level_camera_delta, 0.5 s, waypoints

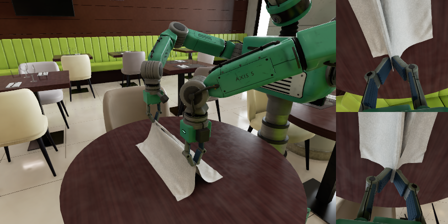R -65 364 788, 0 100 -1, -90 0 -43, 4. L 73 364 490, 0 100 0, 91 0 43, 4. Base. Camera 1219, 0 38 92, 100 1 0

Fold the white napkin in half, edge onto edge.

R426426466500500500502 L425426466500500500502 B500500500
